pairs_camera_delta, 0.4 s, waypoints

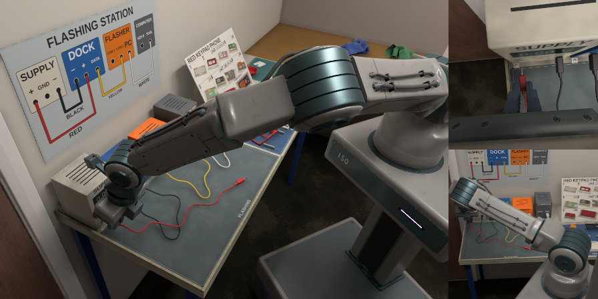R -248 164 750, -34 62 71, 45 -55 70, 9. Base. Camera 666, 5 -76 -64

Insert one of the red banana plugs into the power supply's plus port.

position x=-8 y=-2 z=+0 grip=-9 | base forward=+0 left=+0 turn_left=+0.0
